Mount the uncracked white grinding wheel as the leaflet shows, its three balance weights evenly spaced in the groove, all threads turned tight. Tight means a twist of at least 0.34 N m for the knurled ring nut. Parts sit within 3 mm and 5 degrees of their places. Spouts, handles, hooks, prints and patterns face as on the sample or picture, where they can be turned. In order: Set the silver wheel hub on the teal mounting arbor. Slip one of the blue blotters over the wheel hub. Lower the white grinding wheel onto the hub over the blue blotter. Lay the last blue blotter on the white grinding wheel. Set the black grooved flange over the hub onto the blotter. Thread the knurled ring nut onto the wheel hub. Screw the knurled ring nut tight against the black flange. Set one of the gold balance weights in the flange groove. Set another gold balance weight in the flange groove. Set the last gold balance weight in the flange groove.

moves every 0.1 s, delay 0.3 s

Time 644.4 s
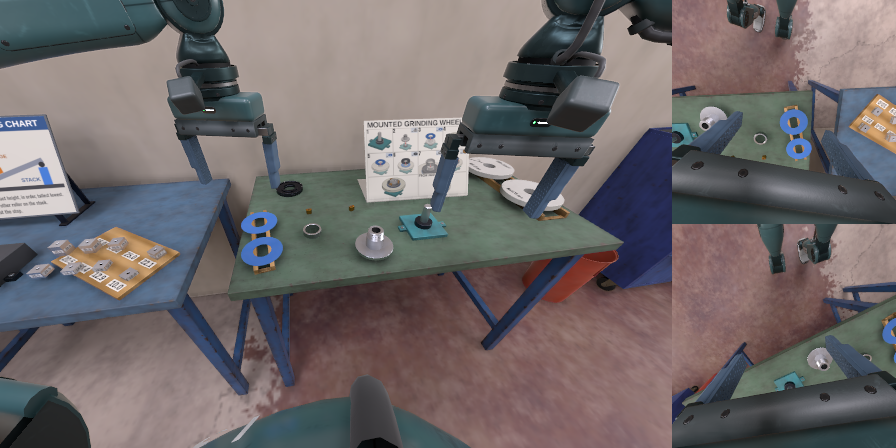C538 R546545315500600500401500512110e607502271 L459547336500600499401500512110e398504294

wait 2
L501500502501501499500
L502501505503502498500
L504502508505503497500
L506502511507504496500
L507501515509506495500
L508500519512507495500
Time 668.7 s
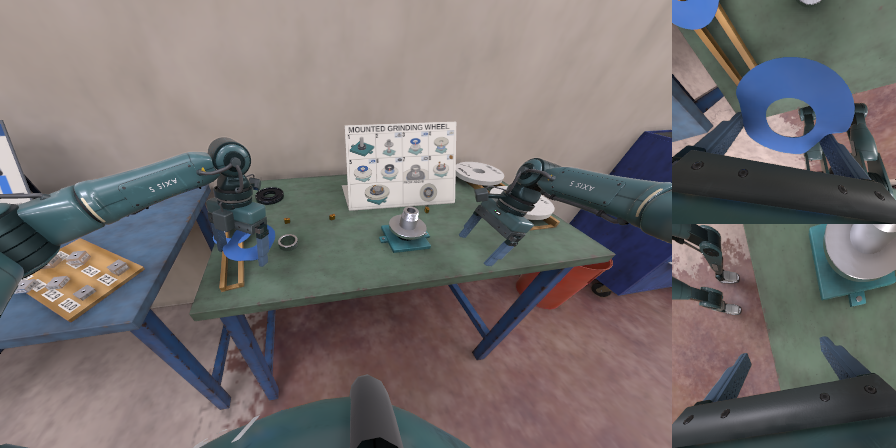C538 R589608361471596496483499599096e603539289 L447595341492598481592500461103e393549302

B505494500
B504495500
B503497500
hold
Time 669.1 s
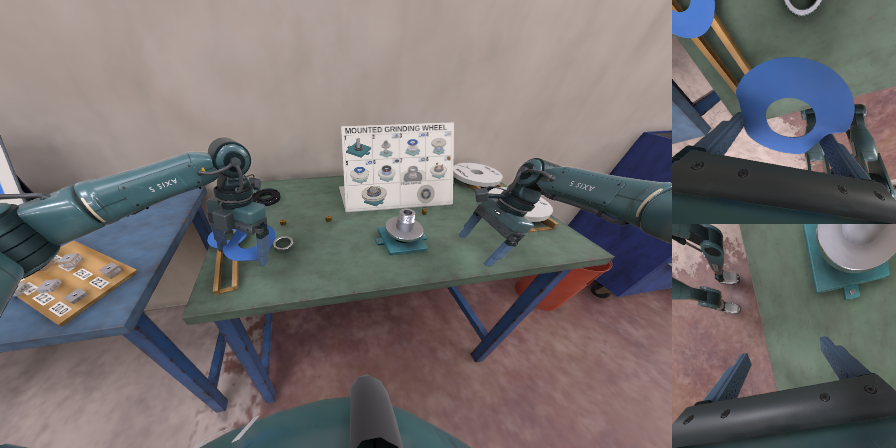C538 R589608361471596496483499599096e603539289 L447595341492598481592500461103e393549302

B501499500
hold
B502498499
B503497499
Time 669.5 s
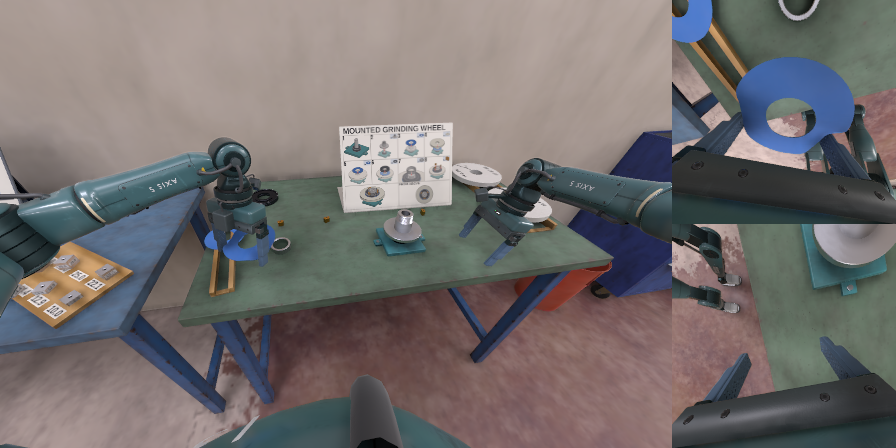C538 R588608361471596496483499599096e604539289 L447595341492598481592500461103e394549303

B504496500
B505495500
B506494500
B506494500
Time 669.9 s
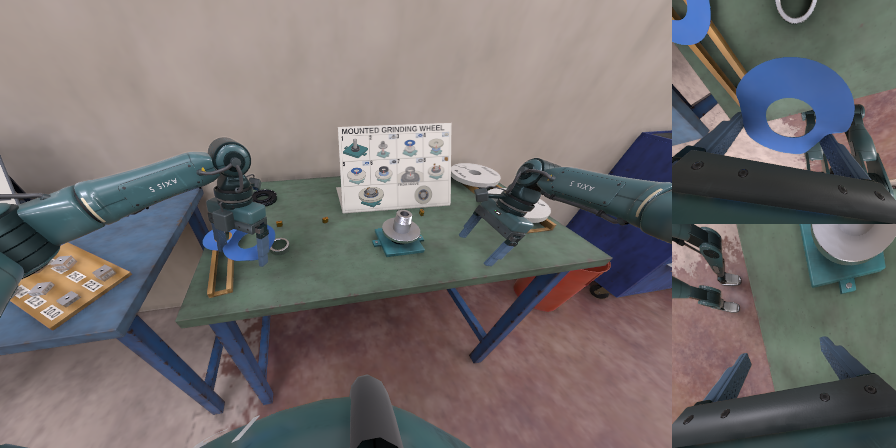C538 R589608361471596496483499599096e603539289 L447595341492598481592500461103e393549303

B507493500
B507493500
B508492500
B507493500
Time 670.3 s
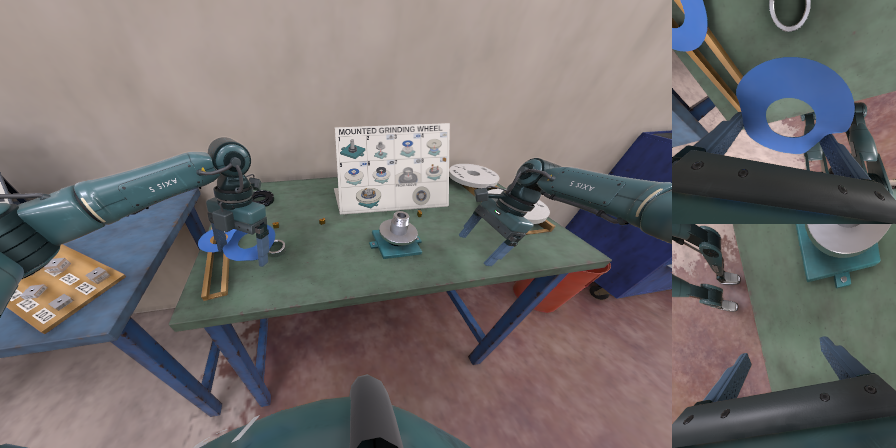C538 R588608361471595496483499599096e603539289 L447595341492598481592500461103e393549302

B507493499
B506493499
B506494500
B505495500
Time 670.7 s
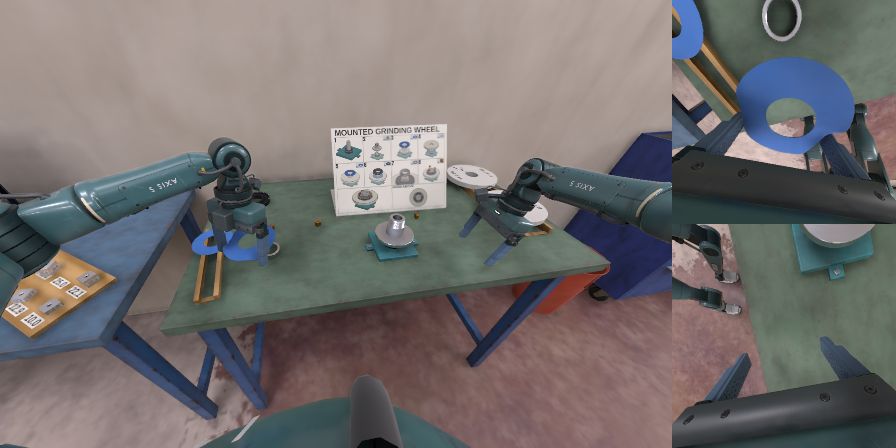C538 R588608361471595496483499599096e603539289 L447595341492598481592500461103e393549302

B504496500
B503496500
B502498500
hold
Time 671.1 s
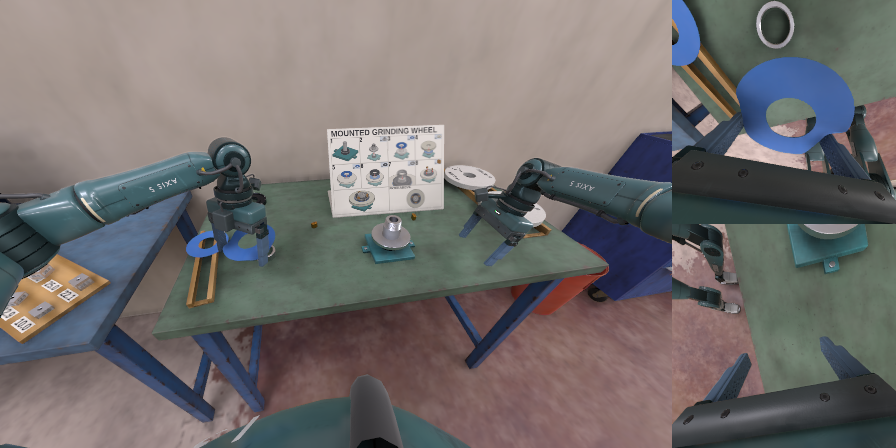C538 R589608361471596496483499599096e603539289 L447595341492598481592500461103e393549302

B501499500
B502498500
B503497500
B504496500
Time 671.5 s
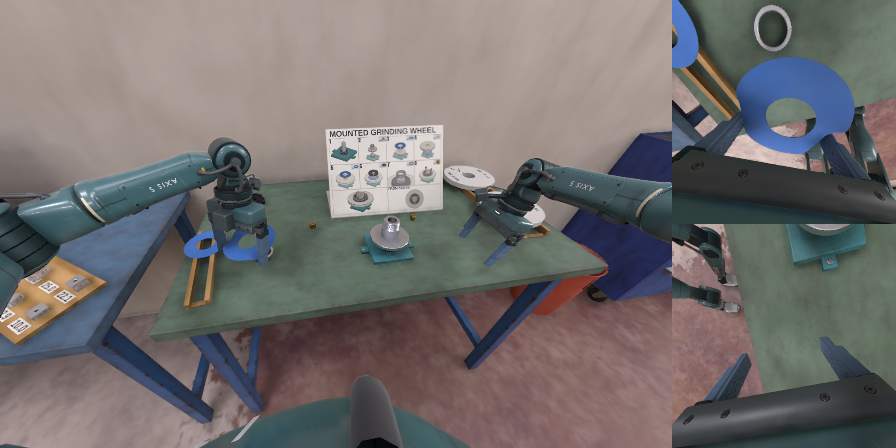C538 R589608361471596496483499599096e604539289 L447595341492598481592500461103e394549303

B505495500
B506494500
B506493499
B507493499
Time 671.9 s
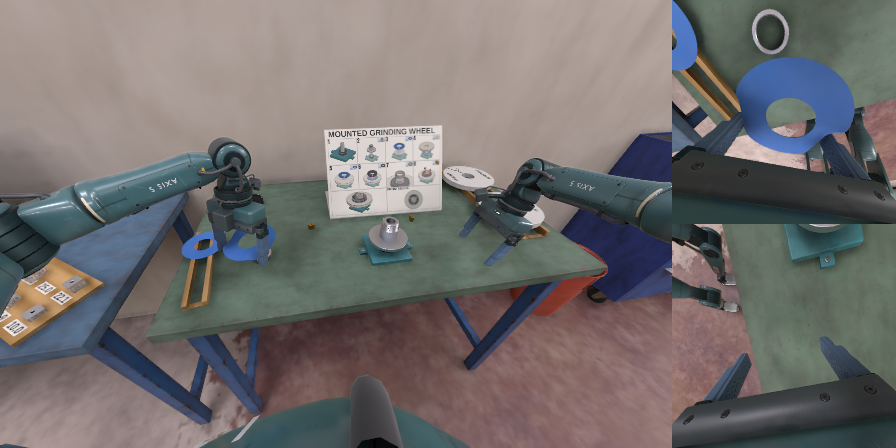C538 R589608361471596496483499599096e603539289 L447595341492598481592500461103e393549303

B507493500
B508493500
B507492500
B507493500
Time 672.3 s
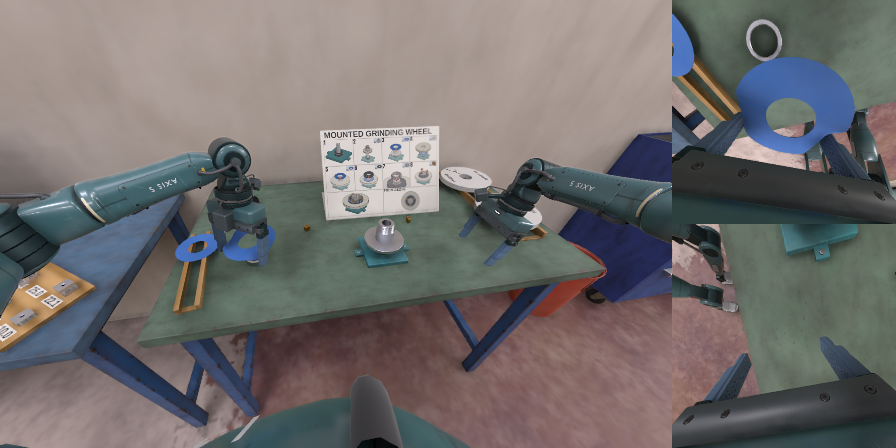C538 R588608361471596496483499599096e603539289 L447595341492598481592500461103e393549302

B506493500
B506494500
B505495500
B504496500
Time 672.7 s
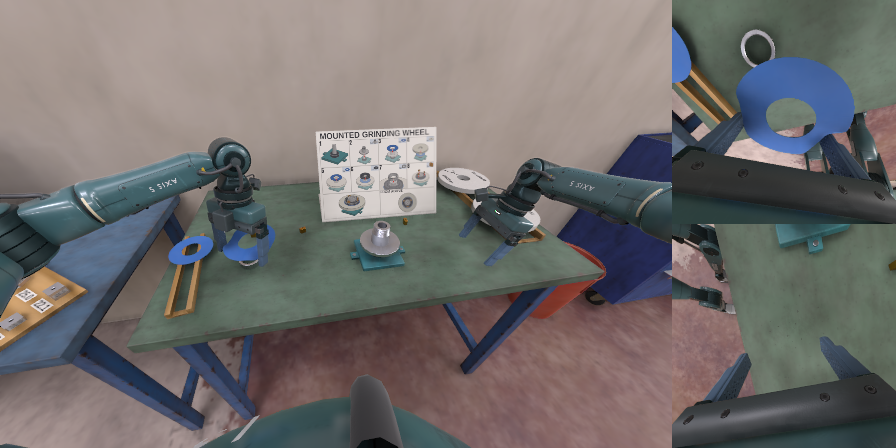C538 R588608361471595496483499599096e603539289 L447595341492598481592500461103e393549302

B503497499
hold
B501499500
hold
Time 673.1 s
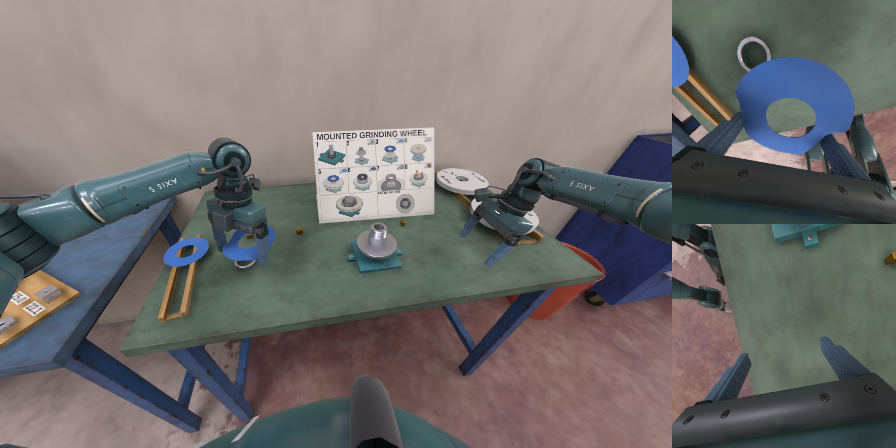C538 R589608361471596496483499599096e603539289 L447595341492598481592500461103e393549302

B502498500
B503497500
B504496500
B505495500
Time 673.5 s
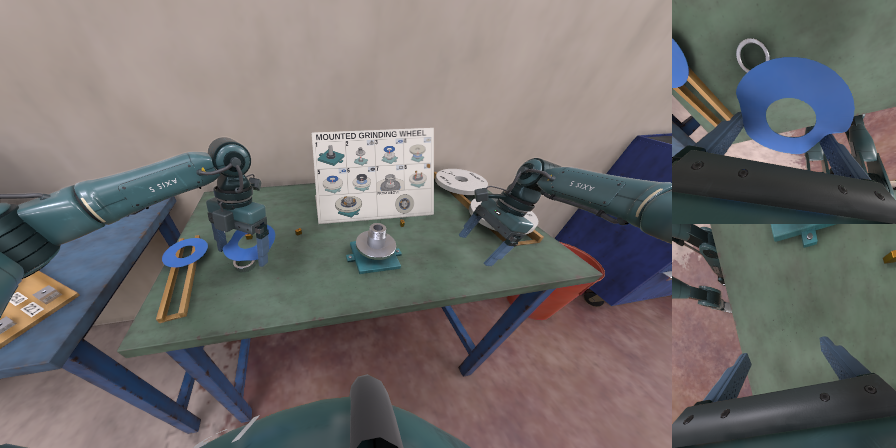C538 R589608361471596496483499599096e604539289 L447595341492598481592500461103e394549303

B506494500
B507493500
B507493499
B507493499
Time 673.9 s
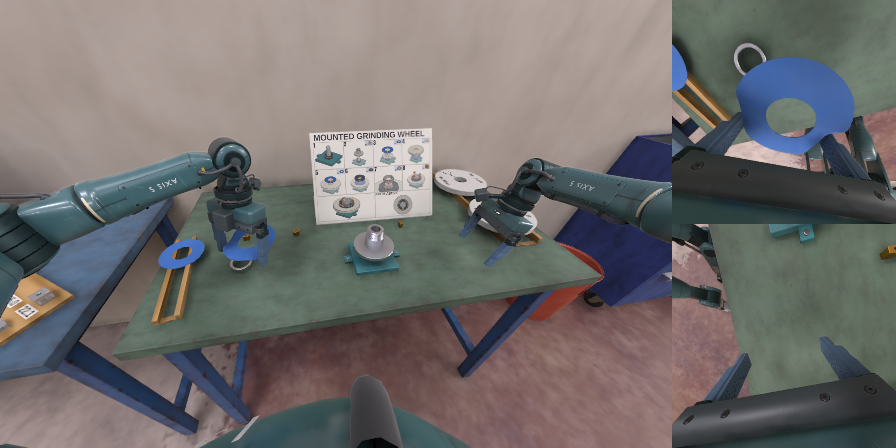C538 R589608361471596496483499599096e603539289 L447595341492598481592500461103e393549303

B507492500
B507492500
B507493500
B507494500
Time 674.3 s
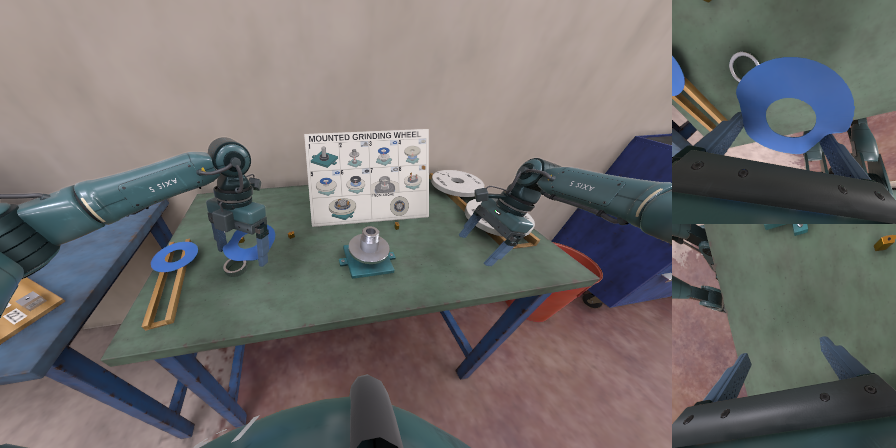C538 R588608361471596496483499599096e603539289 L447595341492598481592500461103e393549302

B506494500
B506494500
B505495500
B503496500
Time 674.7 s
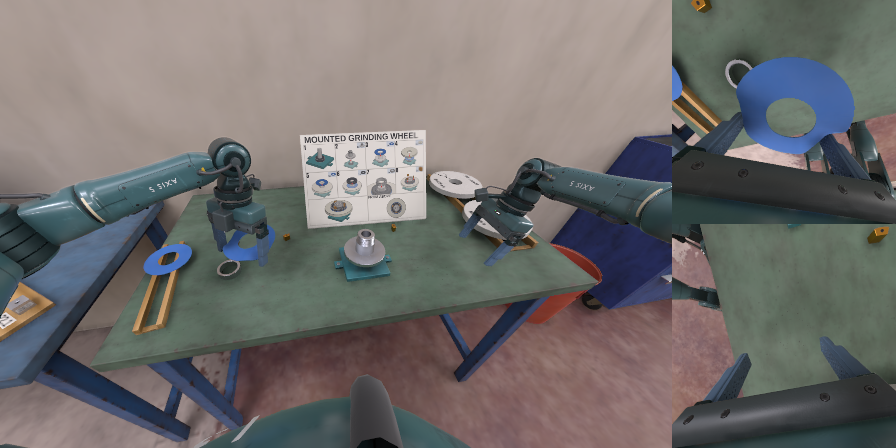C538 R589608361471596496483499599096e603539289 L447595341492598481592500461103e393549302

B502498499
hold
B501500500
B501499500
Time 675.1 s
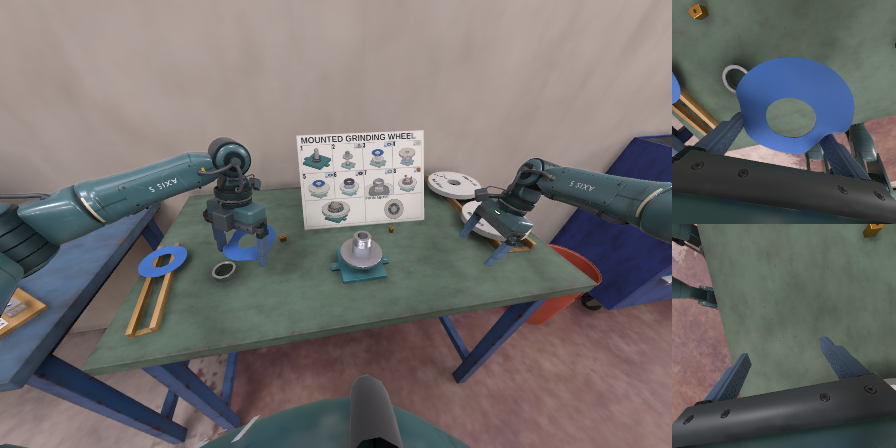C538 R589608361471596496483499599096e603539289 L447595341492598481592500461103e393549302

B502497500
B503496500
B505495500
B506495500
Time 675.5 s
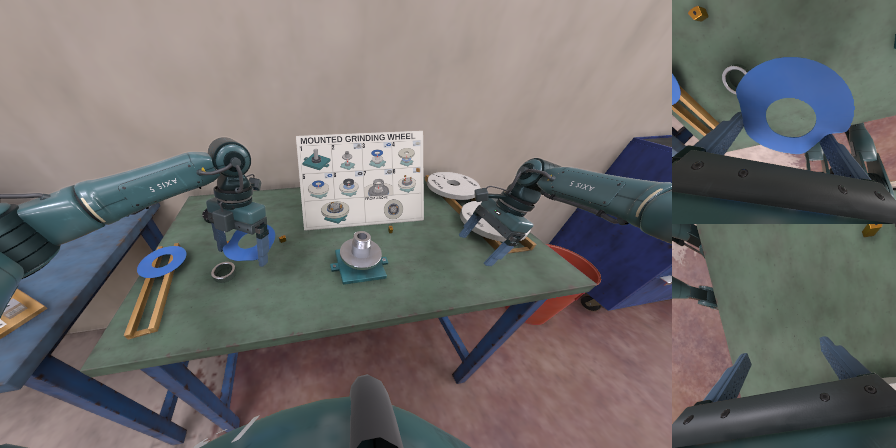C538 R589608361471596496483499599096e604539290 L447595341492598481592500461103e394549303

B506494500
B506493500
B507492500
B508492500
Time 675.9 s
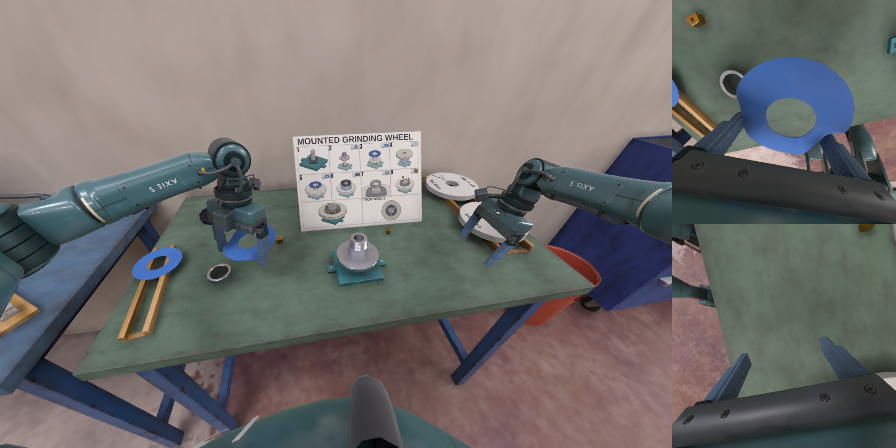C538 R588608361471596496483499599096e603539289 L447595341492598481592500461103e393549302

B508492499
B507493499
B507493500
B506494500
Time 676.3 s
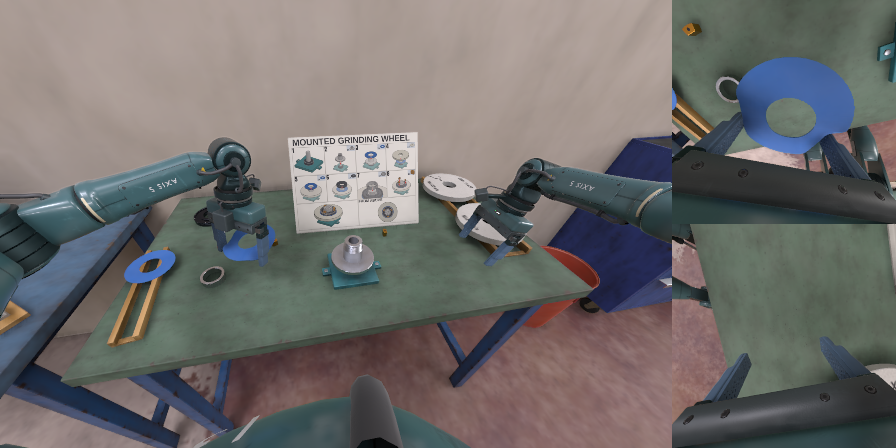C538 R588608361471596496483499599096e603539289 L447595341492598481592500461103e393549302

B506494500
B505495500
B504496500
B503497500
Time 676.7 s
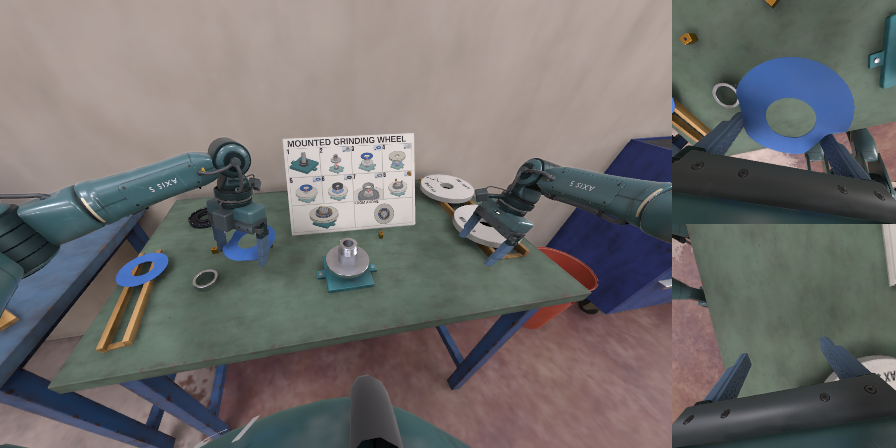C538 R588608361471595496483499599096e603539289 L447595341492598481592500461103e393549302

hold
hold
B500499500
B502498500
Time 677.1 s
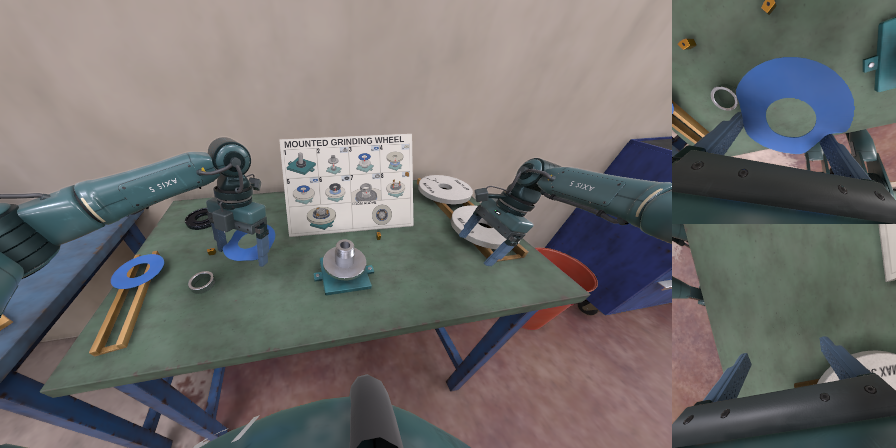C538 R589608361471596496483499599096e603539289 L447595341492598481592500461103e393549303

B503497500
B504496499
B505495499
B506494500
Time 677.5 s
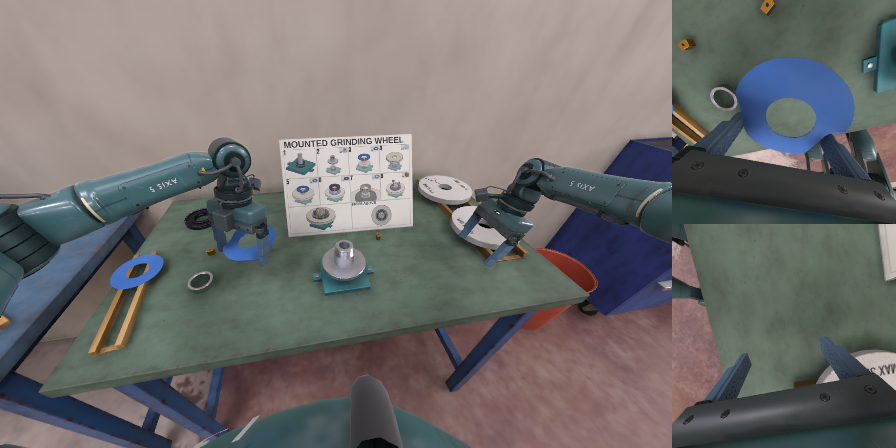C538 R588608361471596496483499599096e603539290 L447595341492598481592500461103e393549303

B507493500
B507493500
B507493500
B507492500
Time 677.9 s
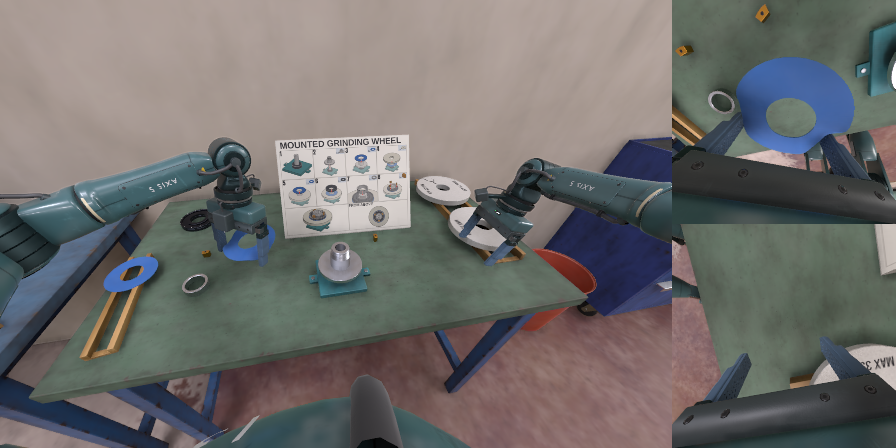C538 R588608361471596496483499599096e603539289 L447595341492598481592500461103e393549302

B507492500
B507493499
B507494499
B506494500
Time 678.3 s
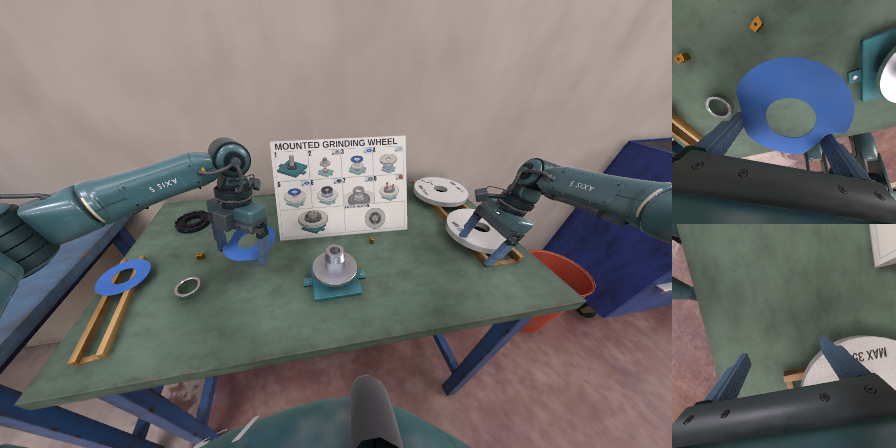C538 R589608361471596496483499599096e603539289 L447595341492598481592500461103e393549302

B505494500
B504495500
B504497500
B503498500
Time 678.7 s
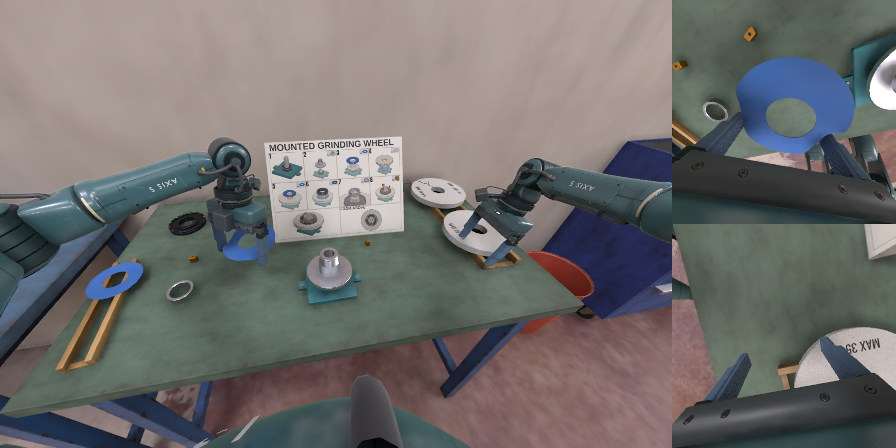C538 R589608361471596496483499599096e603539289 L447595341492598481592500461103e393549302

hold
hold
B501499500
B502497500
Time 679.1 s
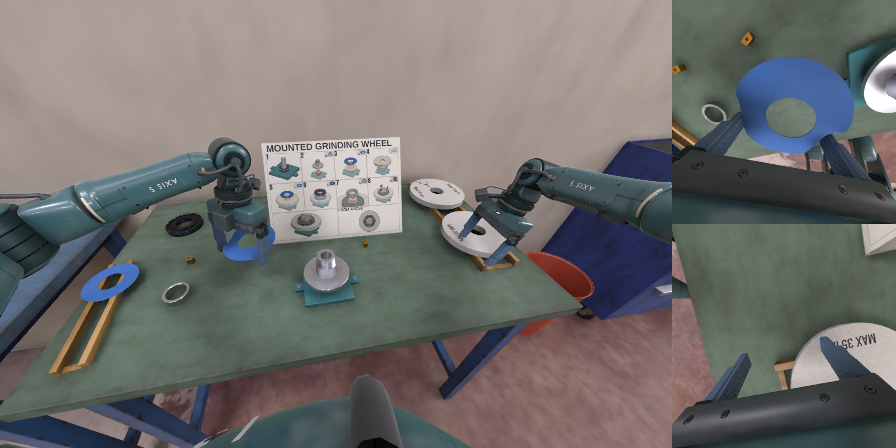C538 R589608361471596496483499599096e604539289 L447595341492598481592500461103e394549302

B504496500
B505495500
B506494500
B506493500
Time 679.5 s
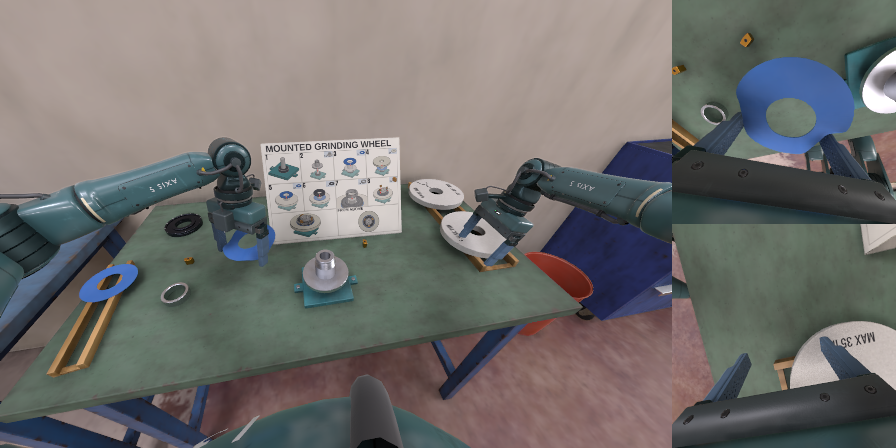C538 R589608361471596496483499599096e603539289 L447595341492598481592500461103e393549303

B507493500
B507493499
B508493499
B507492500
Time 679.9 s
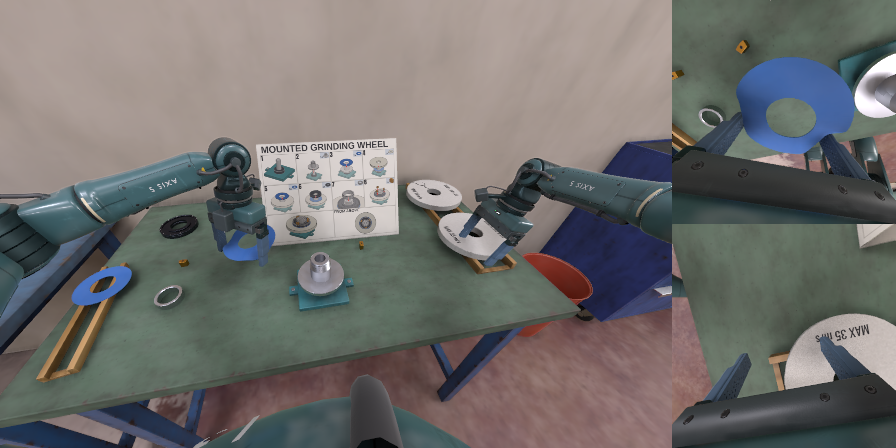C538 R588608361471596496483499599096e603539289 L447595341492598481592500461103e393549302

B507492500
B506493500
B506494500
B505495500
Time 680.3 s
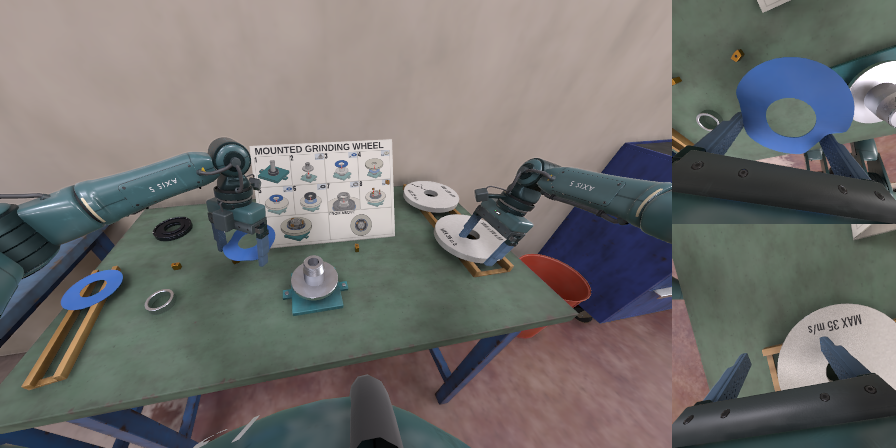C538 R589608361471596496483499599096e603539289 L447595341492598481592500461103e393549302

B505496500
B504497500
hold
B501499500
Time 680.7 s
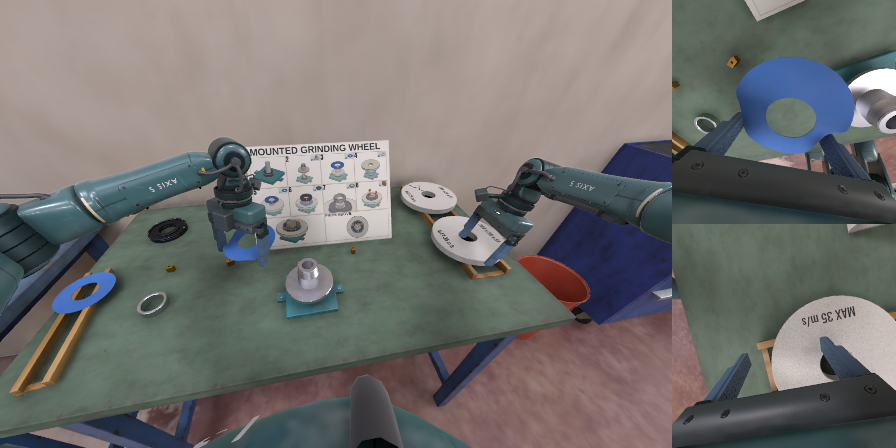C538 R588608361471596496483499599096e603539289 L447595341492598481592500461103e393549302

hold
B501498500
B503497499
B504495499
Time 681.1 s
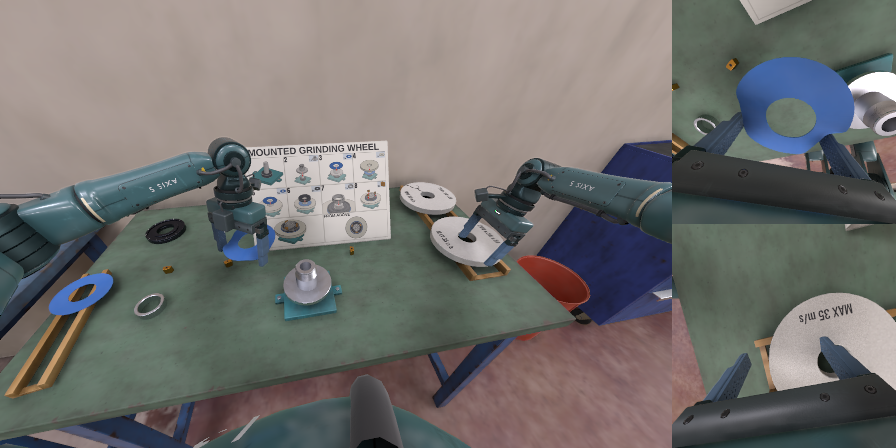C538 R589608361471596496483499599096e604539290 L447595341492598481592500461103e394549303

B505494500
B507493500
B508493500
B509492500
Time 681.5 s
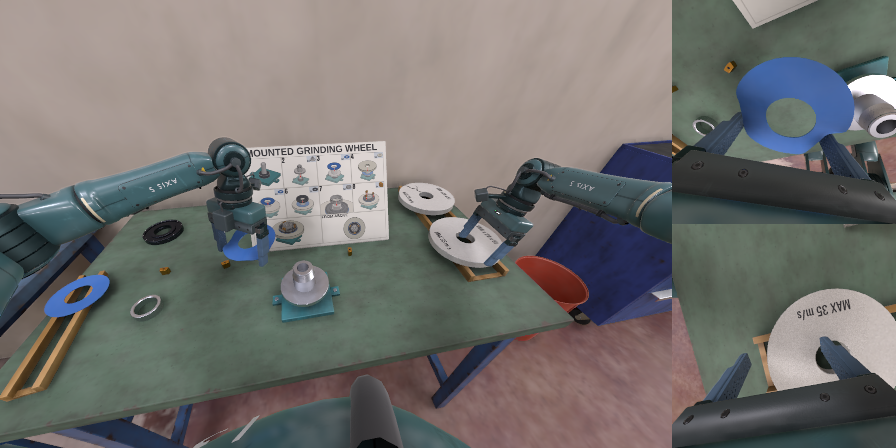C538 R588608361471596496483499599096e603539289 L447595341492598481592500461103e393549302

B509490500
B510489499
B511489499
B512489500
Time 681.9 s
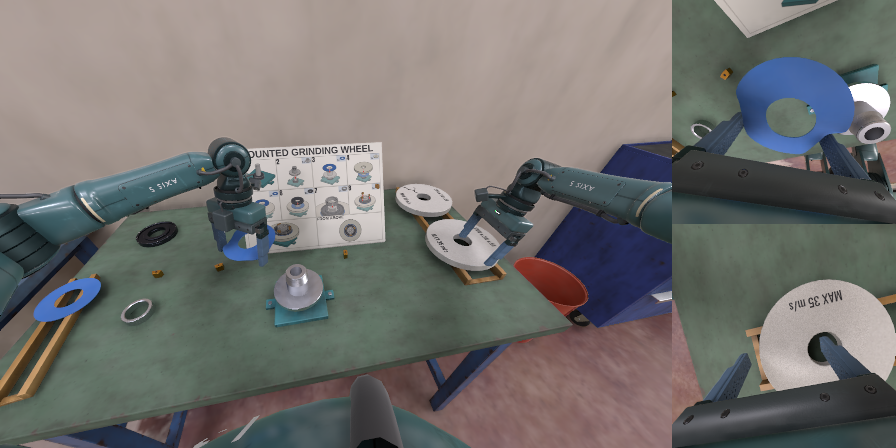C538 R589608361471596496483499599096e603539289 L447595341492598481592500461103e393549302

B512488500
B512487500
B512487499
B512487499
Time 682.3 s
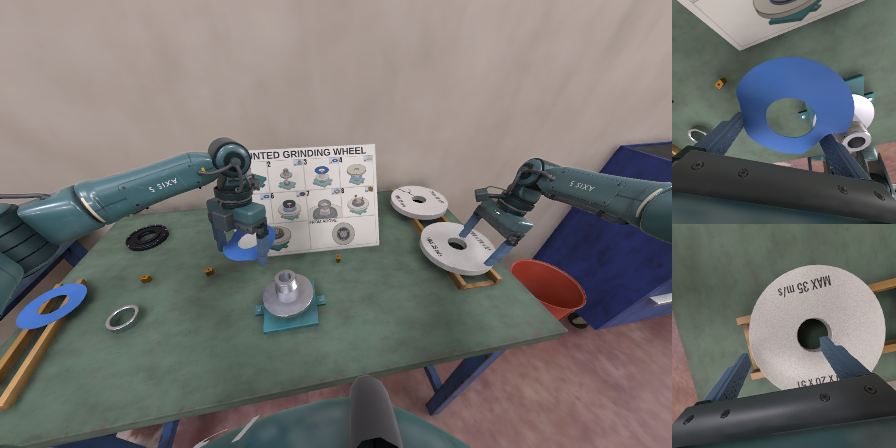C538 R589608361471596496483499599096e603539289 L447595341492598481592500461103e393549302

B512488499
B512488500
B512488500
B511488500
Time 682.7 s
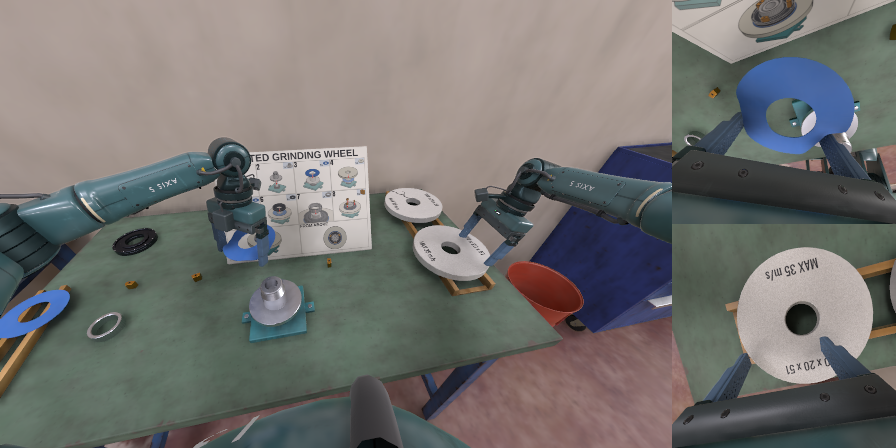C538 R589608361471596496483499599096e603539289 L447595341492598481592500461103e393549302

B511489500
B510490500
B509491499
B508492499
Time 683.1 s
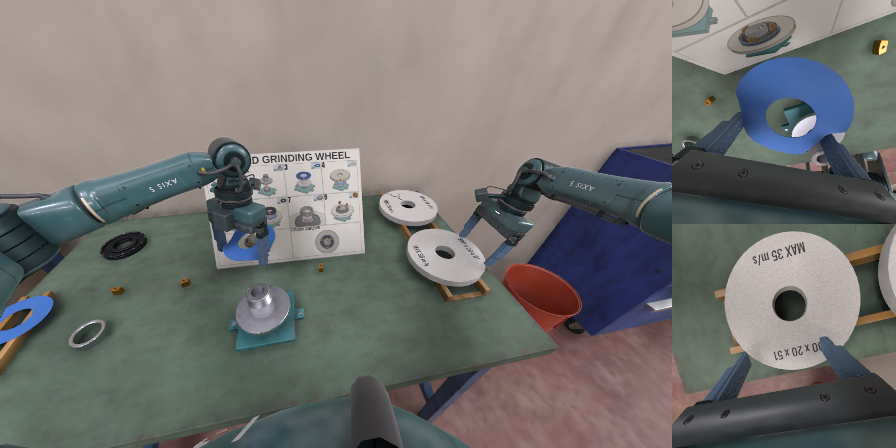C538 R588608361471595496483499599096e603539289 L447595341492598481592500461103e393549302

B507492500
B506493500
B505495500
B504496500
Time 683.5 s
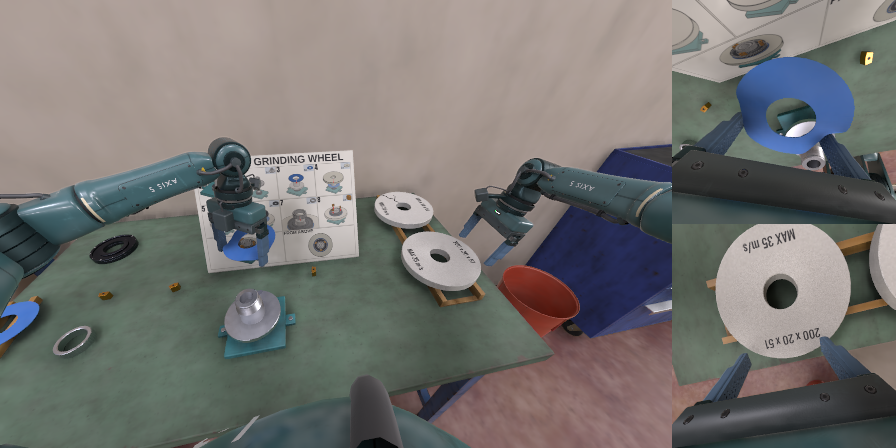C538 R588608361471596496483499599096e603539289 L447595341492598481592500461103e393549302

B503498500
hold
hold
hold
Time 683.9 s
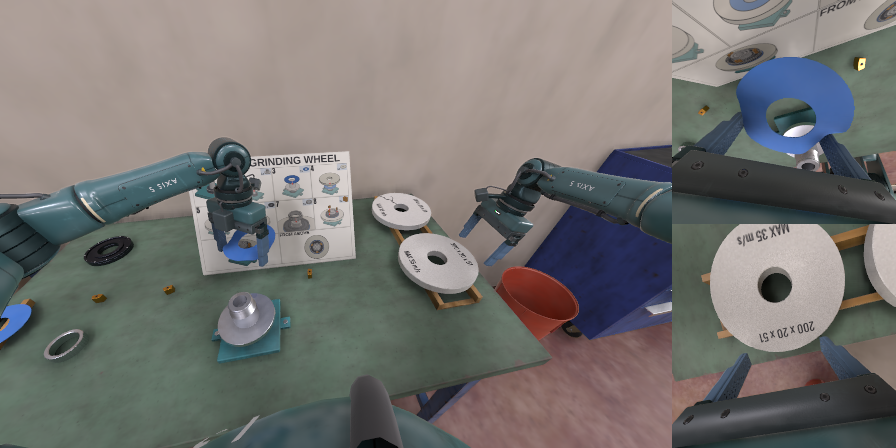C538 R589608361471596496483499599096e603539289 L447595341492598481592500461103e393549303

hold
hold
L501500491e496496497
L501499480e489491492
L502498465e484492487
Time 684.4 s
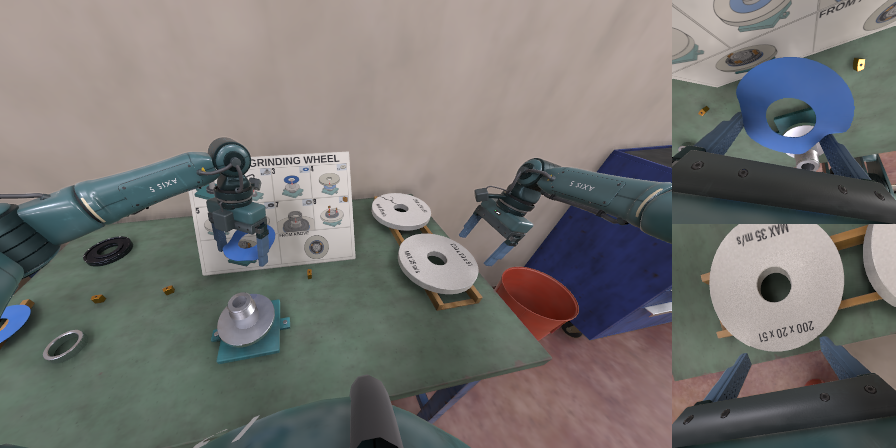C538 R588608361471596496483499599096e604539290 L447595341492598481592500461103e394549303

L503498453
L504497447
L504499448
L503504460
